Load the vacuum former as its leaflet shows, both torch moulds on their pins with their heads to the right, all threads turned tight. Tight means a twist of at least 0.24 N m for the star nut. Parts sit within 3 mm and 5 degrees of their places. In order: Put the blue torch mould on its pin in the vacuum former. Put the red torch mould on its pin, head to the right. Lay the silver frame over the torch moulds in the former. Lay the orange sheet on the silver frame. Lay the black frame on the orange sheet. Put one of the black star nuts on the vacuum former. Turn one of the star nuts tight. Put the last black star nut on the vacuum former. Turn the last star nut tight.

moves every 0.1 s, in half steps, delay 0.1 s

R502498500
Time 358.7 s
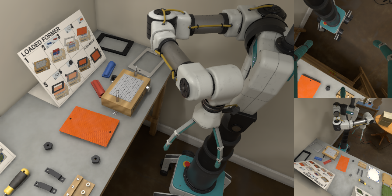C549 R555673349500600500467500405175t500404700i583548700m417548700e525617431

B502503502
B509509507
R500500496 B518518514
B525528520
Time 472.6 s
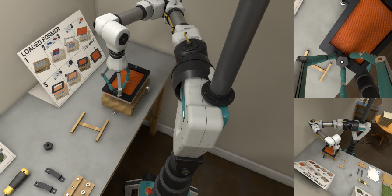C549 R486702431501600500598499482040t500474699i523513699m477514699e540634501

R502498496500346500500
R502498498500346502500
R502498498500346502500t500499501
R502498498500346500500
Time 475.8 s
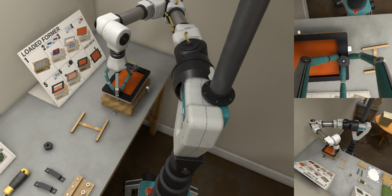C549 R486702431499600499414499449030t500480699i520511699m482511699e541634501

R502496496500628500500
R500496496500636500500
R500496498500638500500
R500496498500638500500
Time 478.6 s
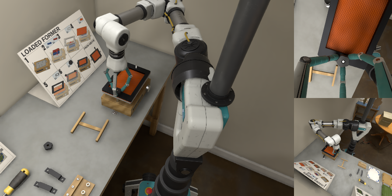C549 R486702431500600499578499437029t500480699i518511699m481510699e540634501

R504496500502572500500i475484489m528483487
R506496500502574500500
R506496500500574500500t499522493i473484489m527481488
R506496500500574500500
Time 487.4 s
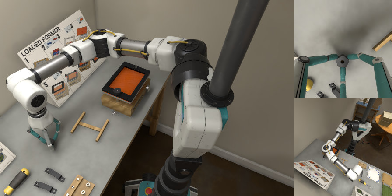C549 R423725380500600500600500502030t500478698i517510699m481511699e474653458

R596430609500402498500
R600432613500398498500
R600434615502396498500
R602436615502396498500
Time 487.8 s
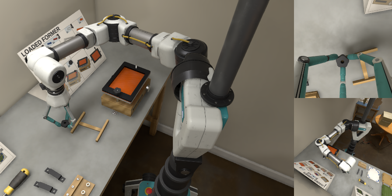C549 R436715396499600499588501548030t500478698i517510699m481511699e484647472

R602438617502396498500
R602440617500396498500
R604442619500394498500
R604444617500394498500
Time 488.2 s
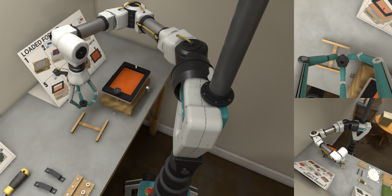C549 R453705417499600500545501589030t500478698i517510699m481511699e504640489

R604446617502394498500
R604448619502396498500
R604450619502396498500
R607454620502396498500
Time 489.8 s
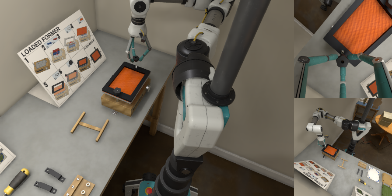C549 R505694479500600501402500519030t500478698i517510699m481511699e593623492

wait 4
R498498496
hold
hold
Rt500509498i487491495m515493495
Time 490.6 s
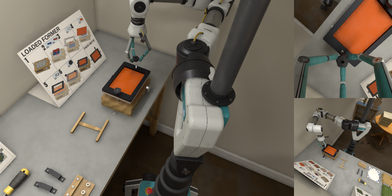C549 R505694478500600501402500519030t500478698i517510699m481511699e593623492

R502496498
hold
R504498494
R505498490
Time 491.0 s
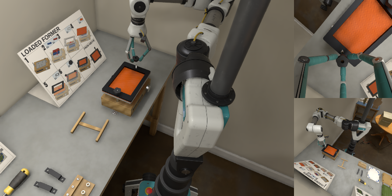C549 R505694478500600501402500519030t500477699i518509699m482511699e593623492

R505500486i486493496m513492496
R505500486498500500500
R505502486e508508498
R507504486
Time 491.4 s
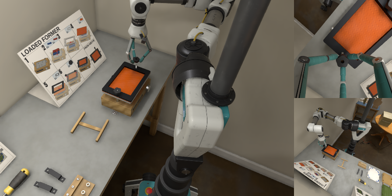C549 R506694477500600500402500519030t500477699i517510699m481511699e593623492

R505504488
R504506492
R502506494
R502506496
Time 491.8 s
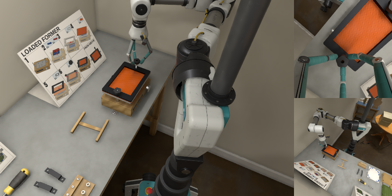C549 R506696475500600500402500519030t500477699i517510699m481511699e594624492

R502508498
R500510498
R500510498
R500510498
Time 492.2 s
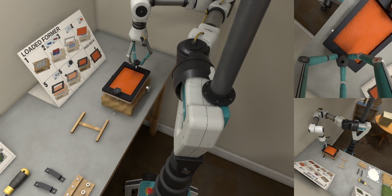C549 R506698475500600500402500519030t500477699i517510699m481511699e594624492

R500510498
R502512496
R502512496
R502510498
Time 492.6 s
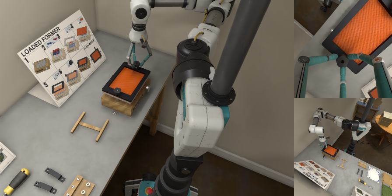C549 R506700475500600500402500519030t500478699i517510699m481511699e594624492

R502506498t500507498i488493495m511493496
Rt500505499i491494497m509494497
hold
Rt500506499i490493497m510494497
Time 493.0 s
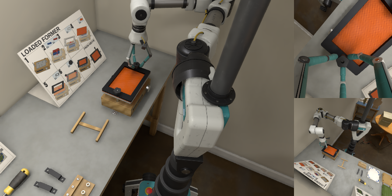C549 R506701475500600500402500519031t500478699i517510699m481511699e594624492

Ri489493496m511493496
Rt500508498i487492495m513492496
R500498498500524500500t500510497i485491494m515491494
R500498498500570500500e502500498
R500498498500612500500i484491494
R500498498500638500500m515490495e502498498
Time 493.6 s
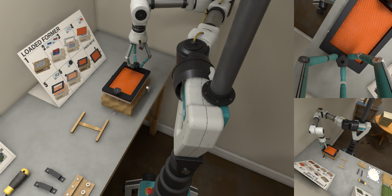C549 R506701475500600500412500548030t500478699i517510699m481511699e594623492

R500498498500648500500
R500498500500652500500e504502500
R500498500500654500500
R500498500500654500500
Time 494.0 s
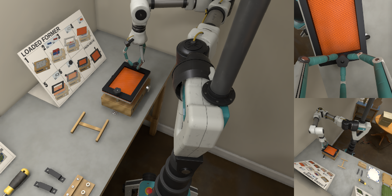C549 R506701476500600500479500598030t500478699i517509699m481511699e594623492

R500498500500654500500e504498498
R500498500500654500500t500509498i487494496m512492496
R500498500500654500500t500507499i489495497m510493497e506502498
R502498500502654500500t500508498i488494496m512492496
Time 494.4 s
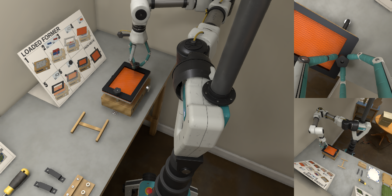C549 R506701476500600500553500585030t500477699i517510699m481511699e594622492

R502498500502654500500t500509497i487492495m514491495
R502498500500654500500t500511497i485491495m516490495e504496496
R502498500500654500500
R502498498500654500500e504502498
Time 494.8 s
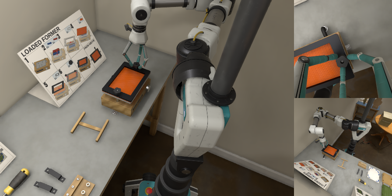C549 R507701476500600500599500513030t500478699i517510699m480511699e594621491

R502498498500654500500i486492495
R502498498500654500500
R502498498500654500500e504496498
R502498498500654498500
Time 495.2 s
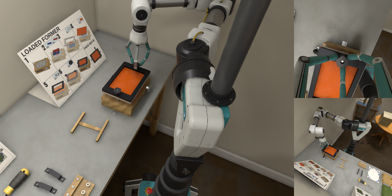C549 R507701476500600500565500424030t500478699i516510699m480511699e595621491

R502498498500654498500e500500500
R500498496500654498500
R500498496500654500500e500496498
R500498496500654500500
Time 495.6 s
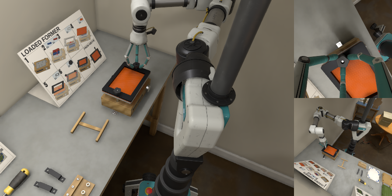C549 R507701475500600500493500400030t500478699i517510699m481511699e594620491

R500498496500654500500e502496498
R500498496500654498500
R500498498500632498500e500502502
R500498498500586500500
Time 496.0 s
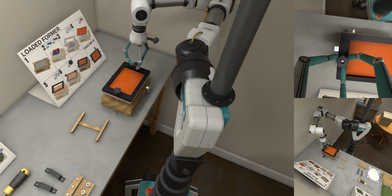C549 R507702475500600500419500441030t500478699i517510699m481511699e594619491

R502498498500542500500
hold
hold
hold
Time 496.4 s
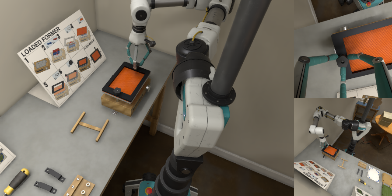C549 R507702475500600500406500465030t500478699i517510699m481511699e594620491

R502498498500496500500t500508498i487493496m512492496
R502498498500486500500t500503500i495497499m505497499
R502498498500444500500t500499500i501500500m499500500
R502498500500400500500t500499500i501500500m499501500e502502498
R500498500500366500500t500498500i502500500m499501500
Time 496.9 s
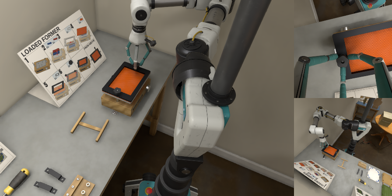C549 R507701475500600500410500456032t500478699i518511700m480511700e594620491

R500498500500352500500t500498500i502500500m499502500e502506500
R500496500500348500500t500498500
R500496498500346500500t500499500e504508502
R500498498500346502500i500500499
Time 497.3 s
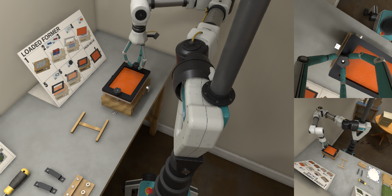C549 R507701476501600500479500402037t500475699i521512700m478513700e593620492

R500498498500346502500i502501500m499500500
R502498498500346502500t500499500e504502496
R502496498502346500500i502501500
R500496496502346500500e504508500
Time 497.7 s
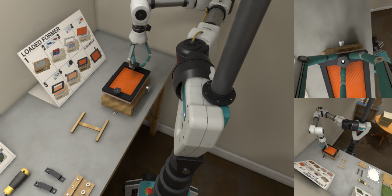C549 R507702476500600500562500422039t500474699i522513700m477513700e594621491

R500496496500346500500
R500498496500346500500e506508500
R502498498500346500500
R500498498500346502500e508508498
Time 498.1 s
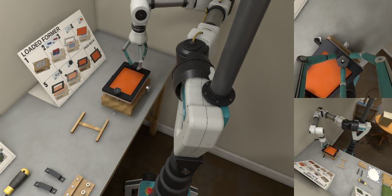C549 R507701476500600500599500487040t500474699i523513699m477513700e594621492

R500496498500346500500
R500498498500346500500e506508500
R502498498500346500500
R502498498500346500500
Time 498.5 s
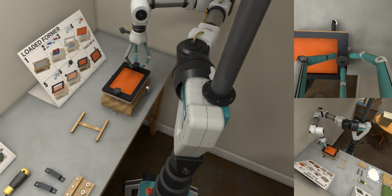C549 R507701476500600500565500576040t500474699i523513699m477513700e594623492

R502496498500346500500e508506498
R500496498500346500500
R500498498500346500500
R500498498500346500500e502502498
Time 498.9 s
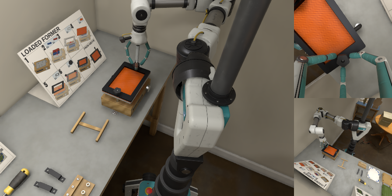C549 R507701476500600500493500600040t500474699i523513699m477513700e594623491

R500498498500346500500
R500496498500346500500e502508500
R500496498500354500500
R502498498500396500500
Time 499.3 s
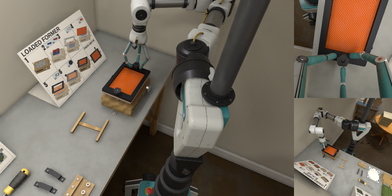C549 R507701476500600500418500558040t500474699i523513699m477513700e594623491

R502498498500442500500
hold
hold
hold
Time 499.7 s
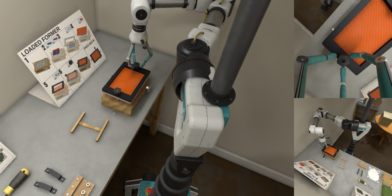C549 R507701476500600500401500515040t500474699i523513699m477513700e594623491

hold
R500498496500502500500t500504501i496498500m504497500
R500498496500506500500
R500498496500518500500t500504500i496498500m505497500
R502498498500536500500t500506500i501500500m505497500
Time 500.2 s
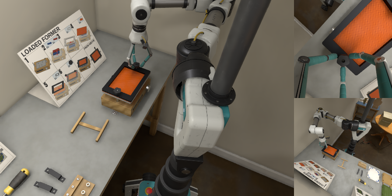C549 R507701476500600500401500516034t500477700i521512700m480511700e594623492

R502498498500572500500t500504499i497498499m503498499e506506498
R500498498500608500500t500508498i490495497m509494497
R500498496500634500500t500509497i485493496m511492496
R500498496500646500500i486494496m510492496e502498498
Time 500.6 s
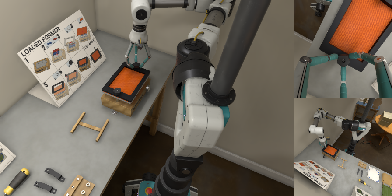C549 R507701476500600500418500557031t500478700i521511699m482511700e594623491

R500498496500650500500t500509497
R500498496500652500500t500509497m511492496e502498498
R500498496500652500500
R498496496500652500500e502502500
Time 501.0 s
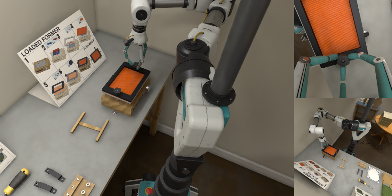C549 R507701475500600500478500598031t500479699i519511699m482511700e594623491

R498496498500652500500t500510497m512492495
R498498498500652500500m513492495
R498498498500652500500i487493496e500494498
R500496498500652500500m514491495
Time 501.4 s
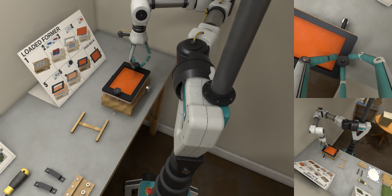C549 R507701475500600500561500580030t500479699i519512699m481511699e594622492

R500496500500652500500t500511497i486492495m516490494e500500498
R500496500500652500500t500512497i485491495
R500498500500652500500e498502500
R500498500500652500500
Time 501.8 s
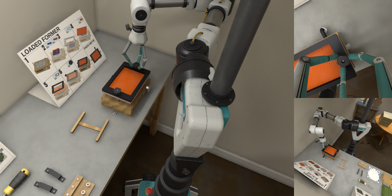C549 R506701475500600500600500505030t500479699i519512699m481511699e594622492

R500496500500652498500
R500496500500652498500e500498500
R500498498500652500500
R500498498502652500500e504502500
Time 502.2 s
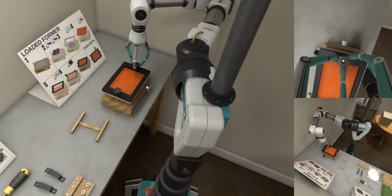C549 R506701476500600500560500420030t500480699i519512699m482511699e593621492

R502496498500652500500
R502496498500650500500
R502498498500650500500e506498498
R502498498500652500500
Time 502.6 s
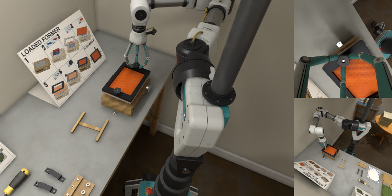C549 R506702476500600500488500401030t500480699i519511699m482511699e594620492

R502498498500652500500t500511497i483492495m516489494
R502496498500644500500e502494496
R500496498500604500500
hold
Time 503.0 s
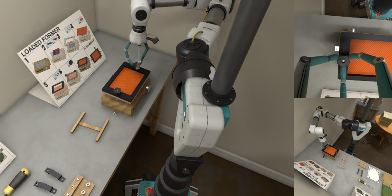C549 R507702476500600500412500452030t500480699i519512699m482511699e594620491

R500496498500522500500
hold
hold
hold
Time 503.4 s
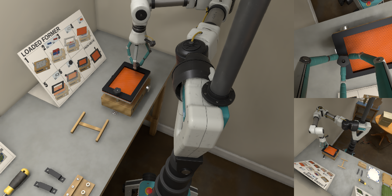C549 R507702476500600500406500466030t500479699i519512699m482511699e594619491

R500498498500496500500t500506498i491496497m508494497
R500498498500484500500t500499500i500500501m500500501
R500496498500444500500i501500500m499501500
R500496498500400500500t500499500i502501500m499501500e502504500
R500498498500368500500t500498500m498502499
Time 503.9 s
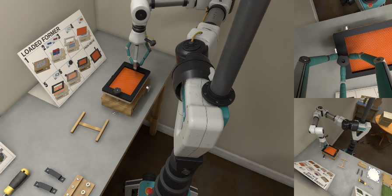C549 R507701476500600500410500457033t500478699i521513700m481511700e594619491

R500498498500352500500t500497500i502501500e502512502
R500498498500348500500t500497500i502501500m498502500
R500498496500346500500m498501500
R502498496500346500500t500499500i501500500e504506500
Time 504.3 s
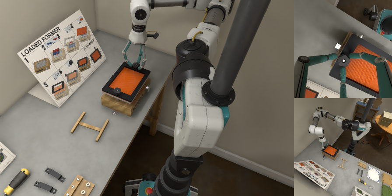C549 R506701476500600500478500402039t500474699i523514700m479513699e593620492

R502498496500346502500t500499500
R502498498500346502500m499500500
R502498498500346502500e504502496
R500498498502346500500
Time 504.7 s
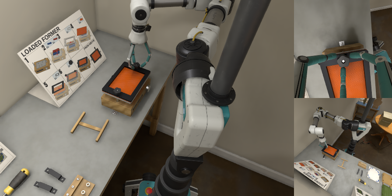C549 R506702476500600500552500415041t500473699i524514700m477514699e594621492

R500496498502346500500e502508500
R500496498500346500500
R500498496500346500500e506506500
R502498498500346500500
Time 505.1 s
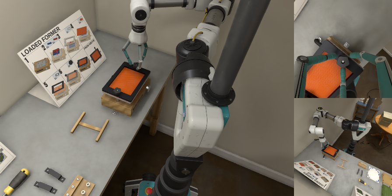C549 R506701476500600500599500486041t500473699i524514700m477514699e593622492

R500498498500346500500e504504498
R502496498500346500500
R502498498500346500500e504506498
R500498498500346500500
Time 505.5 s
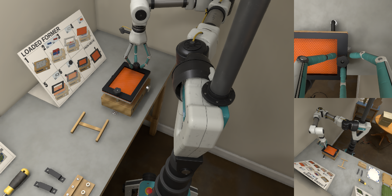C549 R506701476500600500565500576041t500473699i524514700m477514699e594622492

R500498498500346500500e506510500
R500498498500346500500
R502498498498346500500
R502498496500346500500e504504498
